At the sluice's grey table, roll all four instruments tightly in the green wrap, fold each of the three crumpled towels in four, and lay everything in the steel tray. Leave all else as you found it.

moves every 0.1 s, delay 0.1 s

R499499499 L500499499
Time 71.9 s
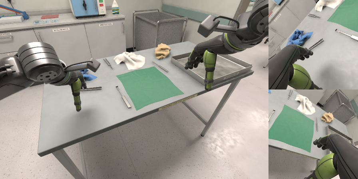C540 R552559336500600499484501599096t515488623i521606624m504606625r487607622l472604602e620545288 L453582339500600500516500401096t515512623i521394624m504394625r487393622l472396602e391556281 E491540

E505510
E516533
L499499499 E529557
E535569
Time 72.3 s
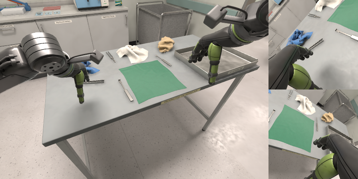C544 R556558335500600499488501599096t515488623i521606624m504606625r487607622l472604602e622544285 L457581341499600500512500401096t515512623i521394624m504394625r487393622l472396602e393555286 E493544

E529558
hold
hold
hold
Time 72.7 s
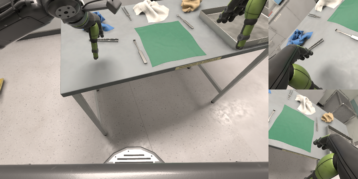C557 R568553331500600499499501600096t515488623i521606624m504606625r487607622l472604602e628540273 L470577349499600500501500400096t515512623i521394624m504394625r487393622l472396602e400550301 E500557

hold
hold
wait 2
B501498501
B506494503
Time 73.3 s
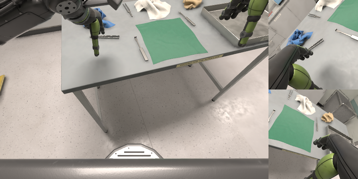C558 R568553331500600499500501600096t515488623i521606624m504606625r487607622l472604602e628539273 L471577349499600500500500400096t515512623i521394624m504394625r487393622l472396602e401550302 E500558

B512488506
B518480510
B524474514
B529468516
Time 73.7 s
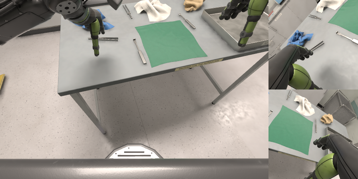C558 R568553332500600500500500600096t515488623i521606624m504606625r487607622l472604602e628539272 L471576349500600500500500400096t515512623i521394624m504394625r487393622l472396602e401550302 E500558

B534463519
B538459521
B542456523
B545454524
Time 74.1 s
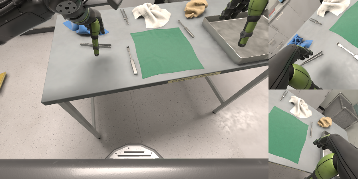C558 R568553331500600500500500600096t515488623i521606624m504606625r487607622l472604602e626539270 L471577349500600500500500400096t515512623i521394624m504394625r487393622l472396602e399550301 E500558

B547451526
B547450526
R500499499 B547450526
B547451526
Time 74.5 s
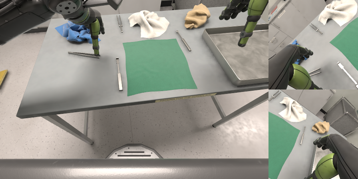C558 R568553331500600499500501600096t515488623i521606624m504606625r487607622l472604602e625539269 L471577349499600500500500400096t515512623i521394624m504394625r487393622l472396602e398550300 E500558

B545452525
B543455524
B539458522
B536462520
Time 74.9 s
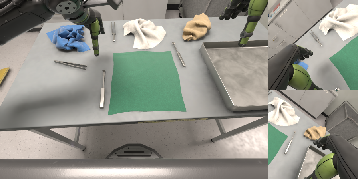C558 R568553331500600499500501600096t515488623i521606624m504606625r487607622l472604602e625539269 L470577349499600500500500400096t515512623i521394624m504394625r487393622l472396602e398550300 E500558

B531467517
B526472514
B520478511
B514485508
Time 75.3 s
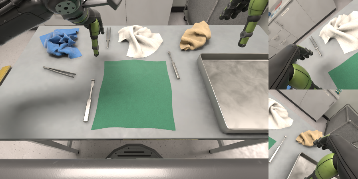C558 R568553331500600499500501600096t515488623i521606624m504606625r487607622l472604602e626539271 L470577349499600500500500400096t515512623i521394624m504394625r487393622l472396602e399550300 E500558

B508491505
hold
hold
hold
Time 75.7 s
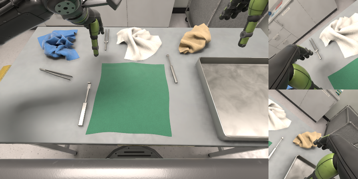C558 R568553331500600499500501600096t515488623i521606624m504606625r487607622l472604602e627539273 L470577348499600500500500400096t515512623i521394624m504394625r487393622l472396602e400550301 E500558

hold
hold
hold
hold
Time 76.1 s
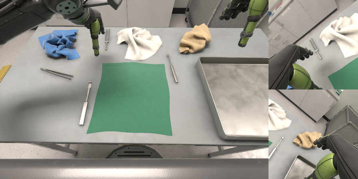C558 R568553331500600499500501600096t515488623i521606624m504606625r487607622l472604602e628539273 L471577349499600500500500400096t515512623i521394624m504394625r487393622l472396602e401550302 E500558

hold
hold
Ri499500500m500496500
Ri497500500m500476497r500484501l500495502
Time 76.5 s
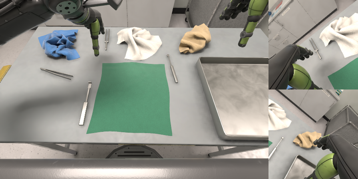C558 R568553331500600499500501600096t515488623i521606624m504606625r487607622l472604602e628539273 L471577349499600500500500400096t515512623i521394624m504394625r487393622l472396602e401550302 E500558

Ri496500500m501449480r500456492l502471507
Ri495500500m502445456r502438465l506442491
Rm502465456r503452448l507441463
Rm501488473r502478457l505467455
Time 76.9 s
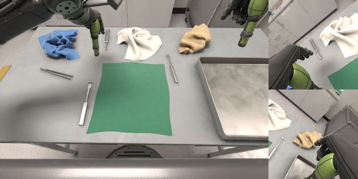C558 R568553331500600499500501600074t515488623i516605624m505549594r488550601l475558604e628539273 L471577349499600500500500400096t515512623i521394624m504394625r487393622l472396602e401550302 E500558

Rm501497492l501493466
Rm500499495r500500495l500500489
Rr500500498l500500496
Rr500500498l500500498
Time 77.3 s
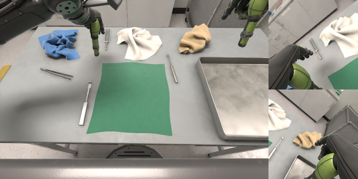C558 R568553331500600499500501600072t515488623i515605624m506543576r490539569l479538562e628539273 L471577349499600500500500400096t515512623i521394624m504394625r487393622l472396602e401550302 E500558

R498500498499501502500l501500498
R496502497498501504500r500500498l501500499
R493503497497502507500
R491504495496503510500r500501499
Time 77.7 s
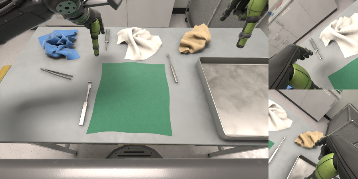C558 R567554331497600498501502600072t515488623i515605624m506544574r490539567l479539560e628540273 L471577349499600500500500400096t515512623i521394624m504394625r487393622l472396602e401550302 E500558

R489505494494504512500
R487506492492505514500
R485505491491507517500
R483504490489508520500
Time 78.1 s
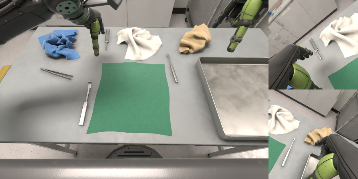C558 R561557328476596488506514599072t515488623i515605624m506544574r490540566l479539560e629542272 L471577349499600500500500400096t515512623i521394624m504394625r487393622l472396602e401550302 E500558

R482503488487509522500
R480501488484511523500
R480498488482513525500
R480494488479515527500
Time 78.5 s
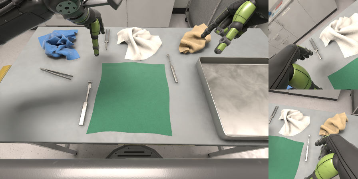C558 R552557323443578476513538592072t515488623i515605624m506544574r490540566l479539560e630545269 L471577349499600500500500400096t515512623i521394624m504394625r487393622l472396602e401550302 E500558

R481490488476517528500
R483487490473518529500
R485483492470519530500
R488479495466521531500
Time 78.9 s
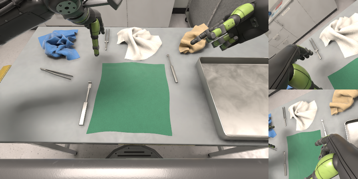C558 R543551318411536473510574566072t515488623i515605624m506544574r490540566l479539560e632547265 L471577349499600500500500400096t515512623i521394624m504394625r487393622l472396602e401550302 E500558

R492476499462521531500
R497474504459521532500
R502472508456521533500
R507471511453520533500
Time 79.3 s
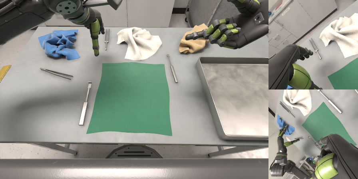C558 R540539320402481502481597513072t515488623i515605624m506544574r490540566l479539560e634549258 L471577349499600500500500400096t515512623i521394624m504394625r487393622l472396602e401550302 E500558

R512470514451518534500
R516470516451516535500
R519470517453514536500
R522470516455512537500
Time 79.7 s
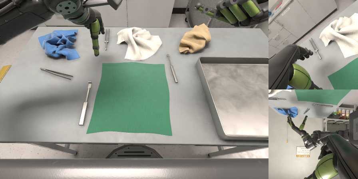C558 R547525329427455552433563461072t515488623i515605624m506544574r490540566l479539560e635550252 L471577349499600500500500400096t515512623i521394624m504394625r487393622l472396602e401550302 E500558

R523470515458510537500
R523471512461508536500
R521473509463506535500
R520476507465504535500
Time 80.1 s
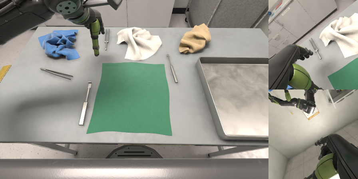C558 R559514337460470587411490455072t515488623i515605624m506544574r490540566l479539560e636548245 L471577349499600500500500400096t515512623i521394624m504394625r487393622l472396602e401550302 E500558

R518480505468503534500
R516486504469503532500
R514493506468504530500
R512502509468504527500
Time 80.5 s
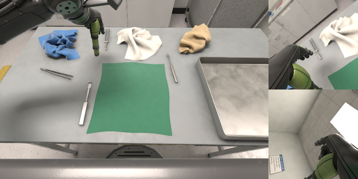C558 R567508341473501596429432481072t515488623i515605624m506544574r490540566l479539560e637547240 L471577349499600500500500400096t515512623i521394624m504394625r487393622l472396602e401550302 E500558

R510514515467504523500
R507527521467505517500
R501538524468505508500
R495546524470503499500
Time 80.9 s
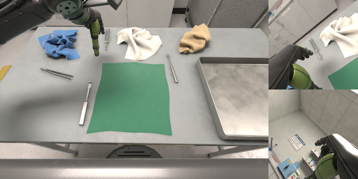C558 R571519348474541588453415525072t515488623i515605624m506544574r490540566l479539560e636547242 L471577349499600500500500400096t515512623i521394624m504394625r487393622l472396602e401550302 E500558

R490551522473499493500
R485553518475495488500
R481552512477492485500
R478550505479488484500
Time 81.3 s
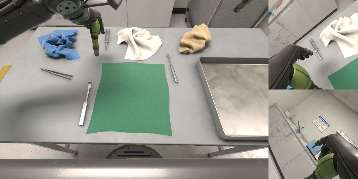C558 R567543356479575563442438554072t515488623i515605624m506544574r490540566l479539560e634550256 L471577349499600500500500400096t515512623i521394624m504394625r487393622l472396602e401550302 E500558

R476547499481485484500
R476542494483482484500
R476538490484480486500
R478532486486480488500
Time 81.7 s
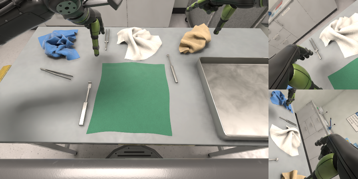C558 R557564354487593536418470549072t515488623i515605624m506544574r490540566l479539560e629554271 L471577349499600500500500400096t515512623i521394624m504394625r487393622l472396602e401550302 E500558

R480527484487480489500
R482522484489480491500e483509525
R483518484491480493500
R486515484492481494500
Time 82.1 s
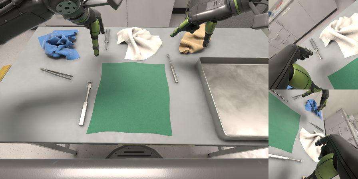C558 R549576347494599515404490525072t515488623i515605624m506544574r490540566l479539560e623557282 L471577349499600500500500400096t515512623i521394624m504394625r487393622l472396602e401550302 E500558

R488510485493483495500
R490508487494486496500
R492506489495488497500
R494504491496490498500
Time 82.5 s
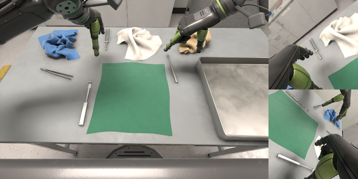C558 R545581340499600504400499501072t515488623i515605624m506544574r490540566l479539560e617559289 L471577349499600500500500400096t515512623i521394624m504394625r487393622l472396602e401550302 E500558

R496502493497493499500
R497501495498495499500
hold
hold
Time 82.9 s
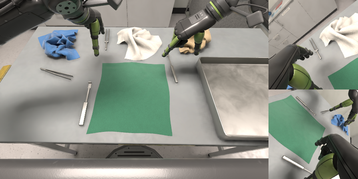C558 R543582338500600500400500491072t515488623i515605624m506544574r490540566l479539560e615559292 L471577349499600500500500400096t515512623i521394624m504394625r487393622l472396602e401550302 E500558

hold
R500499499
hold
R500498498
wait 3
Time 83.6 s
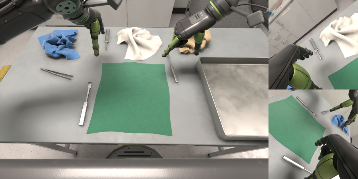C558 R543582338500600500400500491072t515488623i515605624m506544574r490540566l479539560e615559292 L471577349499600500500500400096t515512623i521394624m504394625r487393622l472396602e401550302 E500558

Lm500501500
Li498500500m500515500r500508501l500501501
R499499499 Li496500500m500547485r500538496l502520507
Li495500500m501555465r502563471l505552498
Lm502542453r502554450l507563471
Li498500500m502518464r502527451l505542452
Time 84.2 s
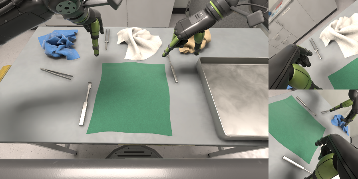C558 R543582338500600500400500491072t515488623i515605624m506544574r490540566l479539560e615559292 L471577349499600500500500400080t515512623i517394624m504438611r487433616l474419609e401550302 E500558

Lr501505472
Ll500500482
hold
Rt500509502i500485502 L500499500500501500500t500491501i500509501m500500499r500500499l501499498
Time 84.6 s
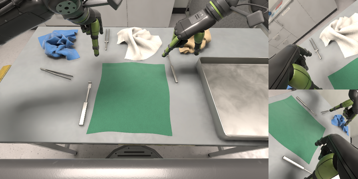C558 R543582338500600500400500491072t515488623i515605624m506544574r490540566l479539560e615559292 L471577349499600500500500400072t515512623i516395624m506456575r490460567l478462562e401550302 E500558

R500500499t500512501i500483498 L500499501500502500500t500488501i500511501
R500501499t500512501i500485496 L499500503501505500500t500487501i500513500
R500502499t500510498i500487485 L498501507501509501500t500489497i499513491
R500503499t500510492i501489485 L498501510502512501500t500489490i500514484
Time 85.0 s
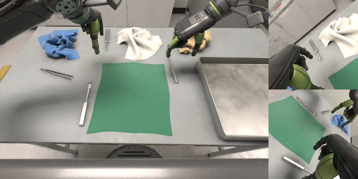C558 R543583337500600500400500491052t515499625i515588623m506544574r490540566l479539560e615559292 L471577350499600500497500400054t515501624i516406625m506456574r490460566l479461560e400550301 E500558

R500504499t500512485i501490489 L498501511502514501500t501487483i501512484
R499504499t500510485i501491496 L498501512502516501500i501510491
R499505499t501511489i501491499 L498501513502516501500t501489491i501503497
R500505499t501511495i501494500 L498502514502516501500t500496497i501505500
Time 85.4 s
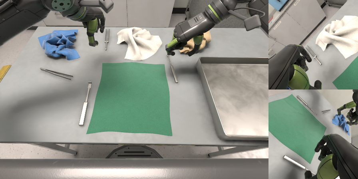C558 R543585337500600500400500491031t516513611i516574608m506544574r490540566l479539560e615560291 L470578355498600503476502403030t517486610i516424608m506456574r490460566l479461560e398552300 E500558

R500505499t501510498i500496500 L498502513502517501500t500497499
R500504499t500503499i500498500 L498502513503517500500i500502499
R500504499 L498501513503517500500t500494498i501506497m500500498r500499498l500500498
R500505499t501500500 L498501513502517501500t500499500i500501500m500501500r500500499l500501500
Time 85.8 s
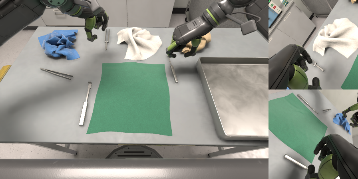C558 R543587337500600500400500491016t517525606i517568608m506544574r490540566l479539560e615561291 L469579361497600506452504412023t517481607i517428608m506456574r490460566l479461560e397554299 E500558

R500505499t501503500 L498502513502517501500t500496499i501505499m500500499r500500499l500500499
R500505499t500501500i500498499 L498502513502516501500t500500501i499497502m500500501r500500501l500500501
R499505499t500503499i501495498m500500499r500500498l500501499 L498502513503516501500i499498501
R499504499t500501500i500499500m501500500r500500499 L498501513503517501500e506499505
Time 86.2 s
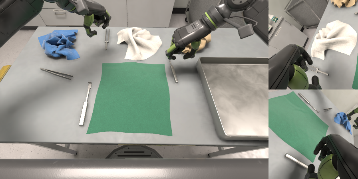C558 R543590337500600500400500491015t517525606i517567608m506543574r490540566l479539560e615563290 L468580368498600509432505427017t516477606i517432607m506457573r490460565l479461559e398556299 E500558

R500504499t500504499i500497499m500500499r500500499l500500499 L498501513502517502500i500499500
R500505499t500501501i500502501m500500501r500500501l500500501 L498501514502517502500
R500505499 L498503514502517501500
R500505499 L498505514502517501500
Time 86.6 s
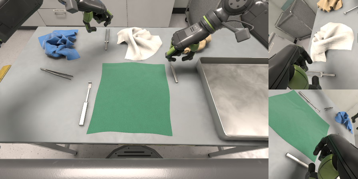C558 R543592337500600500400500491011t517528606i518564607m506543573r490540566l479539559e616564290 L468581374498599513415505447020t516477607i517429608m506457574r490460566l479461560e402556302 E500558

R500505499t500499500 L499508515502517502500
R500504499 L499513516502517502500
R500504500 L500519518502517502500
R500504500 L500523519501516502500
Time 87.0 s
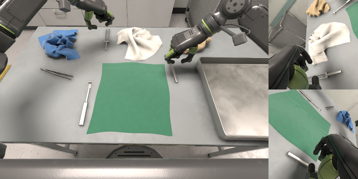C558 R543595337500600500400500491013t517527607i518566608m506543574r490540566l479539560e616565289 L467585381500599515405505471020t516477607i517429608m506457574r490460566l479461560e409557307 E500558

R499504499 L501523517500514503500
R499503499 L501519513501511502500
R500502499 L500513509501507502500
L499507505501504501500
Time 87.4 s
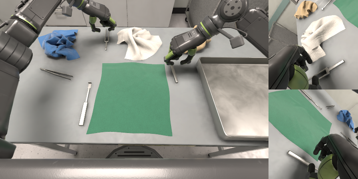C558 R543597337500600500400500491013t517527607i518566608m506543574r490540566l479539560e615566289 L468595389501599515400502492020t516477607i517429608m506457574r490460566l479461560e423558312 E500558

L499502501
hold
L499499499500500500500
hold
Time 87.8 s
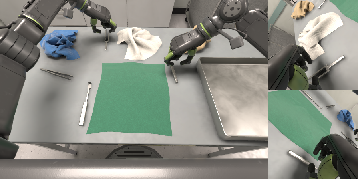C558 R543597337500600500400500491013t517527607i518566608m506543574r490540566l479539560e616566289 L468597390500599516400501495020t516477607i517429608m506457574r490460566l479461560e426558313 E500558

hold
R499500498 L500500498
R499502498 L500502498
R499506498 L500506499
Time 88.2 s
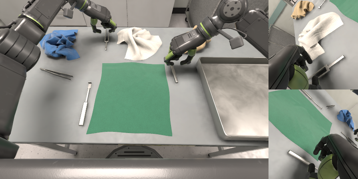C558 R543597337500600500400500491013t517527607i518566608m506543574r490540566l479539560e616566289 L468597391500599516400501495020t516477607i517429608m506457574r490460566l479461560e426558314 E500558

R498509498 L500509499
R498511498 L500511499
R498511498 L500511499
R498510499 L501510499
